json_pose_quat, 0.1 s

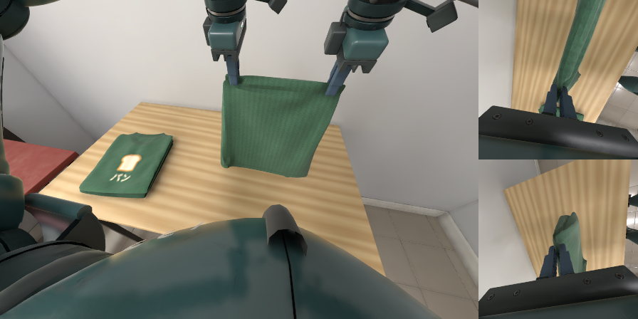R 486 -111 412, 25 -4 -97, -97 -2 -25, 8. L 494 110 410, 25 -2 -97, -97 -3 -25, 7. Base. Head 12 50. Camera 105 16 578, 63 13 -77, 21 -98 0
{"right": {"position": [0.486, -0.111, 0.412], "rotation": [0.075, -0.707, 0.695, -0.105], "gripper": 0.008}, "left": {"position": [0.494, 0.110, 0.410], "rotation": [0.081, -0.710, 0.693, -0.100], "gripper": 0.007}, "base": [0.000, 0.000, 0.000], "head": [0.210, 0.872]}

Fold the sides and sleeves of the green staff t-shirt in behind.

{"right": {"gripper": 0.007}, "left": {"position": [0.494, 0.110, 0.411], "rotation": [0.082, -0.709, 0.693, -0.100], "gripper": 0.006}, "head": [0.208, 0.869]}
